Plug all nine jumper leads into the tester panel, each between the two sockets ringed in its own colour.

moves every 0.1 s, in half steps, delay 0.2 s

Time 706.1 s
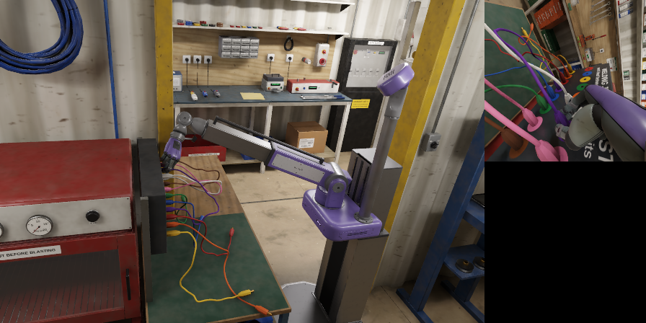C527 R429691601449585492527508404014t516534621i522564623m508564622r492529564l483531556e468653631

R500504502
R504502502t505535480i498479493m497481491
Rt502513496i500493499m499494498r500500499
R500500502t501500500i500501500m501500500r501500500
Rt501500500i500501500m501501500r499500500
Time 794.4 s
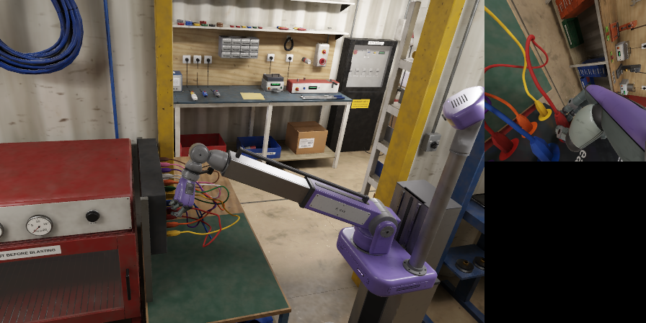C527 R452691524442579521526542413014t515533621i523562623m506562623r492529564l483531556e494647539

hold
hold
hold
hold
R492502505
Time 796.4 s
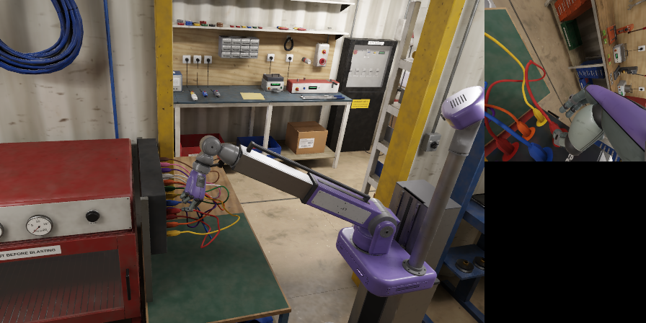C527 R467681526441578521525542413032t516524622i524572623m506572623r492530571l482531563e509639541

R597472545r500501503
R578478539498500502500l500501502
R555486527r500500501l500501502
R534490519i500499500l500501503
R515496509
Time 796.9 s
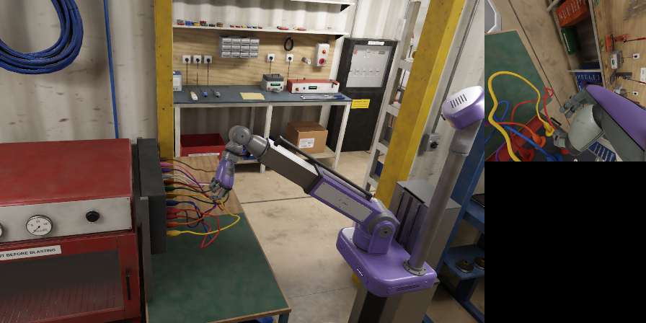C527 R488674535439577518525541412032t515524622i524571623m506571623r491531578l482532568e531635550

R506498503
Rl500500501
hold
hold
hold
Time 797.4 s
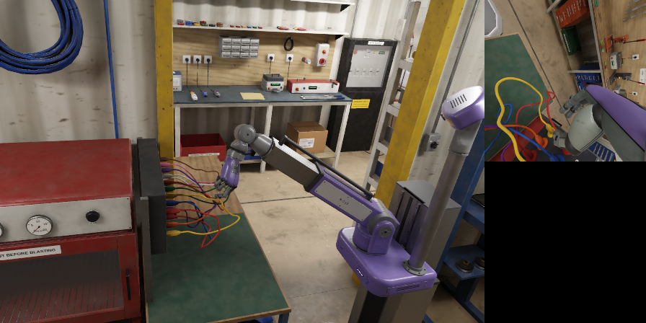C527 R490674536439577518525541412032t515524622i524571623m506571623r491531578l482532570e532635551

hold
hold
hold
hold
hold
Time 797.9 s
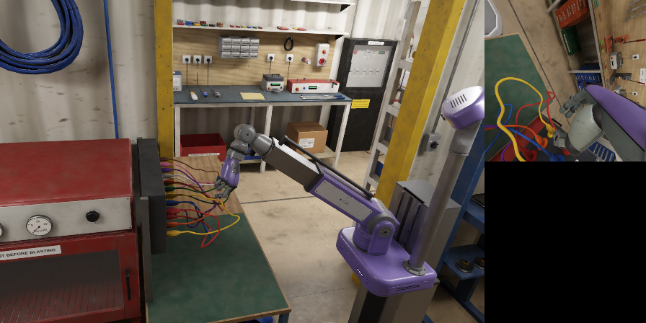C527 R490674536439577518525541412032t515524622i524571623m506571623r491531578l482532570e532635551

done
